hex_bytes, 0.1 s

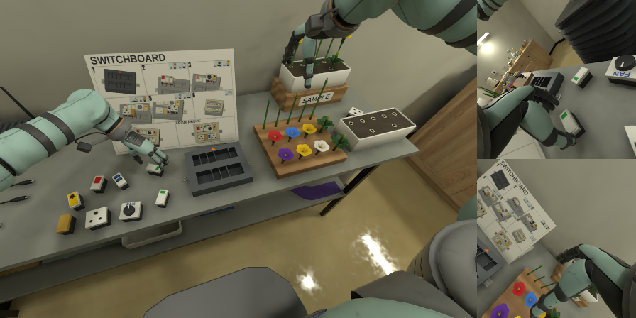R 135 226 408, 0 100 0, -30 0 95, 81, tips 13 -10 103, 18 89 104, 3 90 105. L -242 497 341, 0 100 0, -98 0 19, 57, tips 12 -5 104, 18 -74 105, 3 -74 105. Base. Camera 552, 3 80 59, 100 -4 0

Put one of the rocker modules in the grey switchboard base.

8008008008008008000008008008008008008008008008007FF80484E80180180B4F08007EB800800814800800814800800800800
